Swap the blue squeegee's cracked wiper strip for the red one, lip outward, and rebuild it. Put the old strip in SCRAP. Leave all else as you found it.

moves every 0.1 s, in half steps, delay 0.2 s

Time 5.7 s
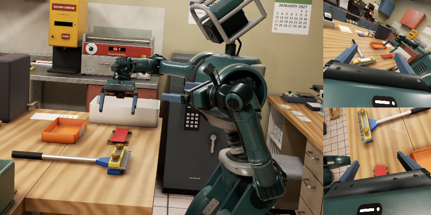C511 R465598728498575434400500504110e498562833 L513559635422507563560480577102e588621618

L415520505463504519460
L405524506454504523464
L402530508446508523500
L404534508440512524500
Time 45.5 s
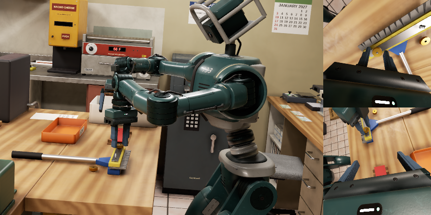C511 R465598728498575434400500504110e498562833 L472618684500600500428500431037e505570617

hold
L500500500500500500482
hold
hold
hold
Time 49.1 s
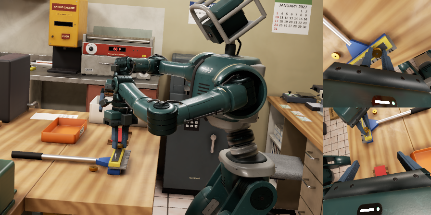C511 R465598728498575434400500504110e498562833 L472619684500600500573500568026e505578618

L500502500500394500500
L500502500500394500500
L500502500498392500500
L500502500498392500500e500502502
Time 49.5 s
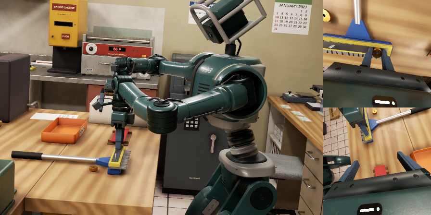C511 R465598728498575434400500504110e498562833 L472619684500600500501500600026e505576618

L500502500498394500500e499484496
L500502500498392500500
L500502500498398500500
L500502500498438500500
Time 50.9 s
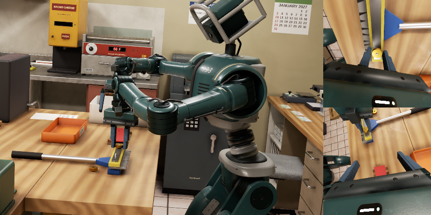C511 R465598728498575434400500504110e498562833 L472619684500600500404500527037e505577618

L500500500500550500500
L500498500500592500500
L500498500500612500500
L500500500500616498500
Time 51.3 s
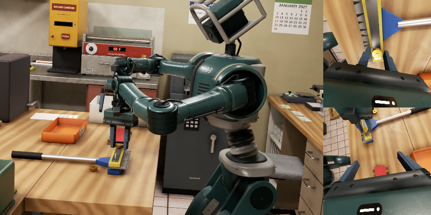C511 R465598728498575434400500504110e498562833 L472619684500600500409500542037e505576618

L500500500500614498500
L500500500502614500500
L500500500502616500500
L500500500500614500500
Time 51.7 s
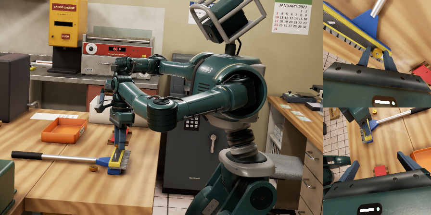C511 R465598728498575434400500504110e498562833 L472619684501600500472501596037e505574618

L500500500500616500500
L500500500502616500500
L500500500502616500500
L500500500500614500500
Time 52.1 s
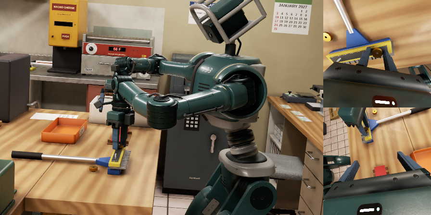C511 R465598728498575434400500504110e498562833 L472619684501600500556500583037e505573617

L500500500500614500500
L500500500500616498500
L500500500500616498500
L500500500502616500500
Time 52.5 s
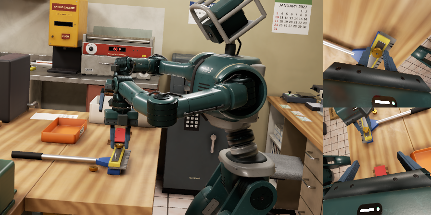C511 R465598728498575434400500504110e498562833 L472619684500600500599500511037e505571617

L500500500502616500500
L500500500500616500500
L500500500500614500500
L500500500500616500500
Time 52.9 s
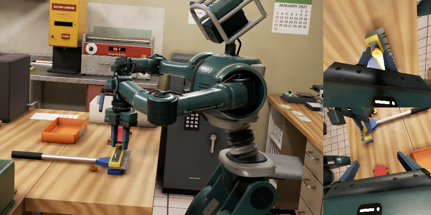C511 R465598728498575434400500504110e498562833 L472619684500600500572500430037e505570617

L500500500500614500500
L500500500500614498500
L500500500500616498500e501490496
L500500500502606500482
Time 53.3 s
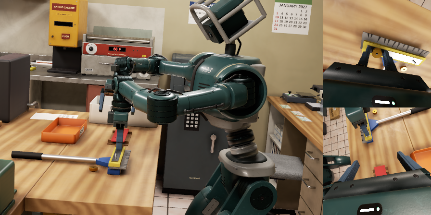C511 R465598728498575434400500504110e498562833 L472619684500600500494500400037e505569617

L500500500500566500500
L500500500500524500500
hold
L500500500500492500500
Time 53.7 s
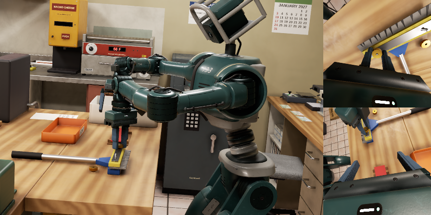C511 R465598728498575434400500504110e498562833 L472619684501600500429500429027e505567617

L500500500500452500500
L500500500500408500490
L500500500500388500500
L498500500498386500500
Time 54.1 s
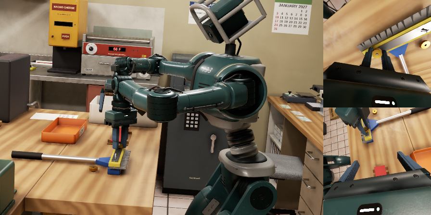C511 R465598728498575434400500504110e498562833 L472619684501600500439500421026e505568617

L498500500498384500500
L500500500498382500500
L500500498498384500500
L500500498498386500500e500496498
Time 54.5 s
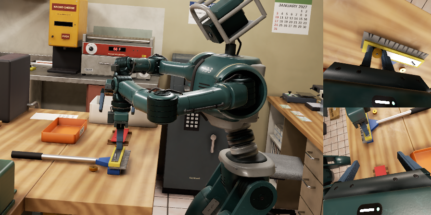C511 R465598728498575434400500504110e498562833 L472619684501600500520500402026e505569617

L500500498498386500500
L500500498498386500500
L500500498498384500500
L500500500498386500500
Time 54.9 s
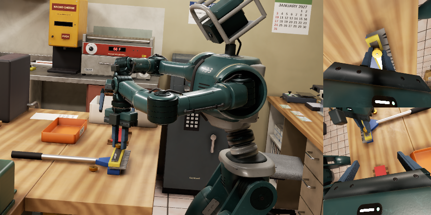C511 R465599728498575434400500504110e498562833 L472619684500600501588500452026e505569616

L500498500498384500500
L500498500498384500500
L502498500498384500500
L502498500500384500500
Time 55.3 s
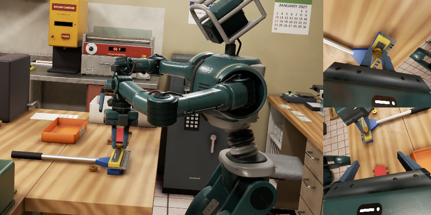C511 R465598728498575434400500504110e498562833 L472619683500600500593500537026e505571617

L502498500500386500500
L500498502500384500500
L500498502498386500500
L500498500498384500500
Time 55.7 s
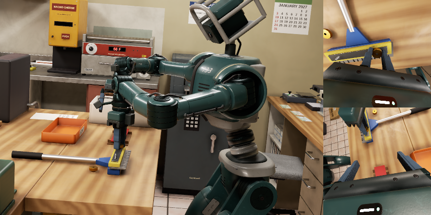C511 R465598728498575434400500504110e498562833 L472619683500600500531500595026e505573617

L500498500498384500500
L500498500498384500500
L500498500498384500500
L500498500498392500500
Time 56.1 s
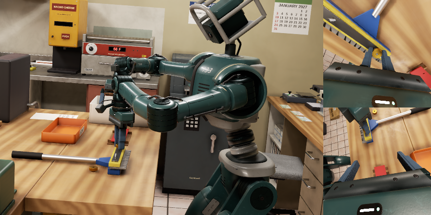C511 R465598728498575434400500504110e498562833 L472619684500600500448500585026e505575617

L500498500498432500500e500498498
hold
L500498500500496500500
hold
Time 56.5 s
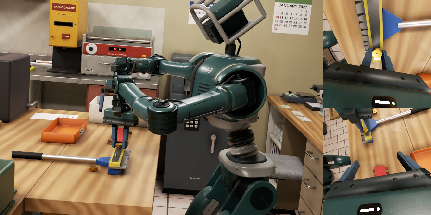C511 R465598728498575434400500504110e498562833 L472619684500600500404500529026e505576618

hold
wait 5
L500496500500500500511
hold
L500498500
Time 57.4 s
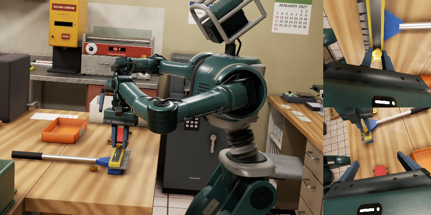C511 R465598728498575434400500504110e498562833 L472619684500600500404500527026e505576618

hold
L500502500500526498500
L500500500500574498500
L500500500500606500500
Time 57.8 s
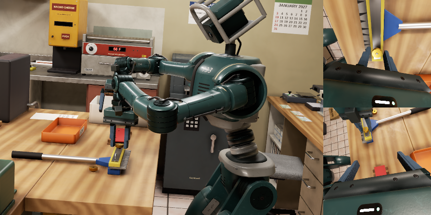C511 R465598728498575434400500504110e498562833 L472618684500600500404500527037e505576618

L500500500500614500500
L500500500500616500500
L500500500502616500500
L500500500502616500500
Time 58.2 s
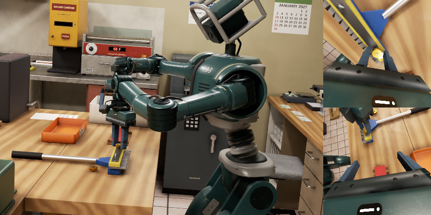C511 R465598728498575434400500504110e498562833 L472619684501600500443501582037e505574618

L500500498500614500500
L500500500500616500500
L500498500502616500500
L500498500502616500500
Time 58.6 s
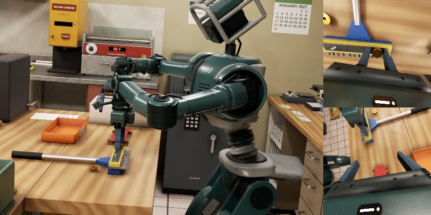C511 R465598728498575434400500504110e498562833 L472619683500600500526500597037e505573617

L500500500500616500500
L500500500500614500500
L500500500500614500500
L500500500500616500500
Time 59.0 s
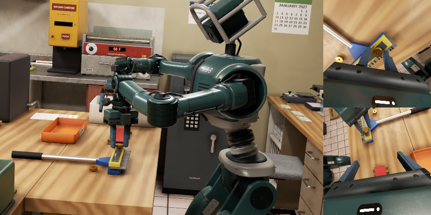C511 R465598728498575434400500504110e498562833 L472618683500600500591500541037e505571617

L500500500500614498500
L500500500500616498500
L500500500502616500500
L500500500502614500500
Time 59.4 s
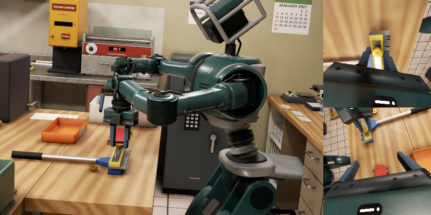C511 R465598728498575434400500504110e498562833 L472618684500600500591499458037e505570617

L500500500500614500500
L500500500500616500500
L500498500500614500500
L500498500500614500500
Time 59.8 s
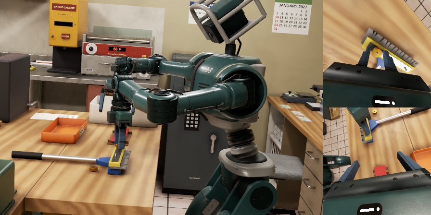C511 R465598728498575434400500504110e498562833 L472618684500600500525500403037e505569617

L500500500500614500500
L500500500500588500482
L500500500500542500500
hold
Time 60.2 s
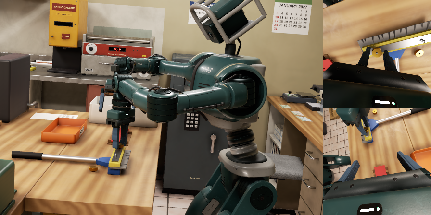C511 R465598728498575434400500504110e498562833 L472618684500600500442500419037e505568617

hold
hold
hold
L500500500500474500490
L500500500500428500500
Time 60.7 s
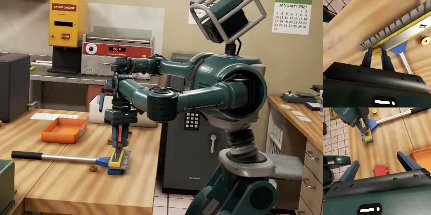C511 R465598728498575434400500504110e498562833 L472618684500600500428500431026e505568617

L500500500500396500500e500498500
L500500500498388500500
L500500500498386500500
L500500500500384500500
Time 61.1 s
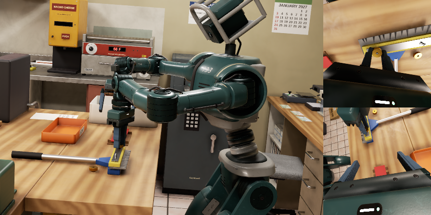C511 R465598728498575434400500504110e498562833 L472618684500600500467500406026e505568617

L500500500498386500500
L500500500498386500500
L500500500498384500500
L500500500498384500500
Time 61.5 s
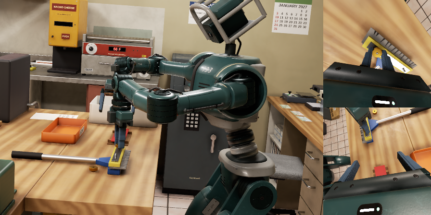C511 R465598728498575434400500504110e498562833 L472618684500600500550500413026e505569617

L500500500498384500500
L500500500500386500500
L500500500500384500500e500500500
L500500500500384500500
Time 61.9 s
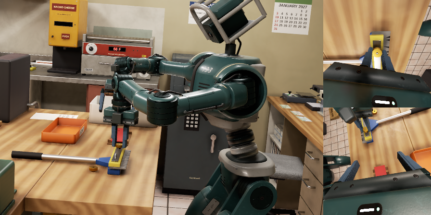C511 R465598728498575434400500504110e498562833 L472618684500600500599500484026e505570617

L500500500498386500500
L500500500498386500500
L500500500500384500500
L500500500500384500500
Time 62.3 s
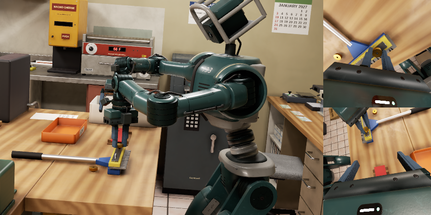C511 R465598728498575434400500504110e498562833 L472618684500600500576500565026e505571617

L500500500498386500500
L500500500498384500500
L500500500498384500500
L500500500498384500500
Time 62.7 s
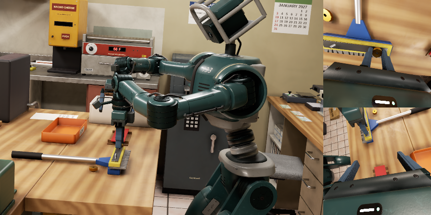C511 R465598728498575434400500504110e498562833 L472618684500600500499500600026e505573617

L500500500498384500500
L500500500498386500500
L500500500498412500500e497500504
L500500500498456500500
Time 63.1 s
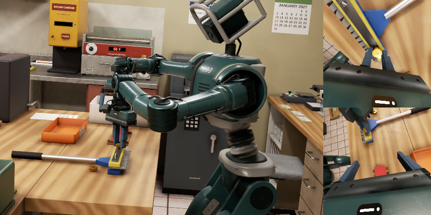C511 R465598728498575434400500504110e498562833 L472618684500600501423500563026e505575618

hold
hold
hold
hold
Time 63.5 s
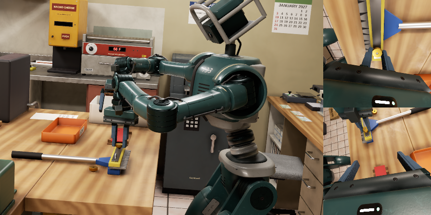C511 R465598728498575434400500504110e498562833 L472618684500600500404500527026e505575618

hold
L500502500
hold
hold
L500502500500500498511
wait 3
L500500498500526500500
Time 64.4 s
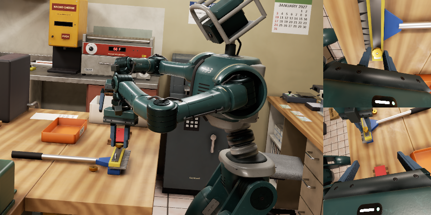C511 R465598728498575434400500504110e498562833 L472618684501600500404501527037e505575618

L500500498500572500500
L500500500500604500500
L500500500502614500500
L500500500502614500500
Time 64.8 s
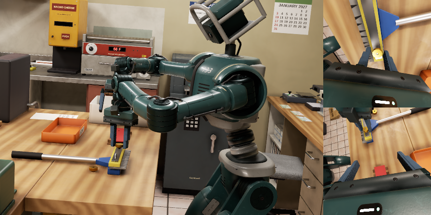C511 R465598728498575434400500504110e498562833 L472618683501600500414501551037e505575618

L500500500500616500500
L500500500500616500500
L500500500502614500500
L500500500502616500500
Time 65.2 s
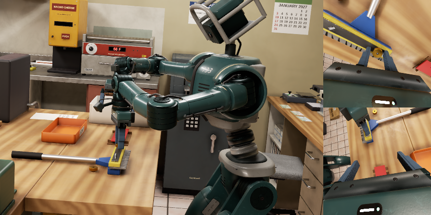C511 R465598728498575434400500504110e498562833 L472618683501600500484500599037e505573617

L500500500500616500500
L500500500500614500500
L500500500500614500500
L500500500500616500500
